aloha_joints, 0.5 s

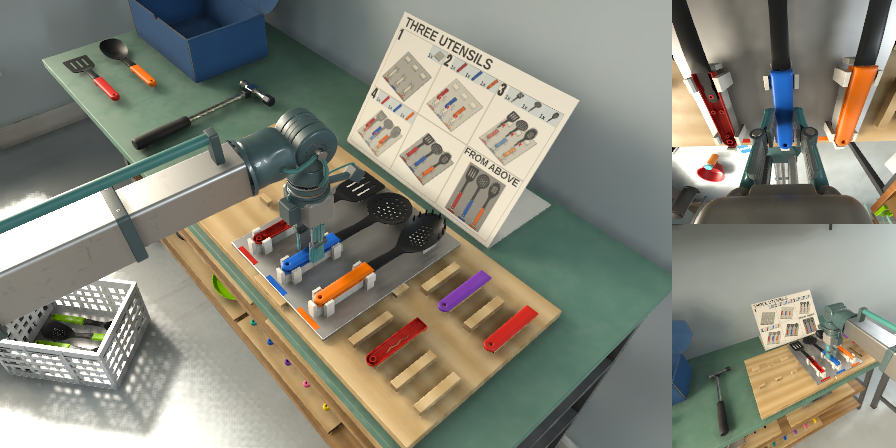R joints 6 94 159 140 0 -94 -6, 804 -77 71, 0 0 -100, 0 -100 0, 22. Torso joints 556. Base. Camera 433 -600 776, 44 54 -71, 77 -63 0
[0.102, 1.640, 0.159, 0.140, 0.001, -1.640, -0.103, 0.22, 0.556, 0.000, 0.000, 0.000]

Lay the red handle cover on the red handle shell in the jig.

[0.105, 1.656, 0.160, 0.142, 0.001, -1.656, -0.107, 0.36, 0.556, 0.000, 0.000, 0.000]
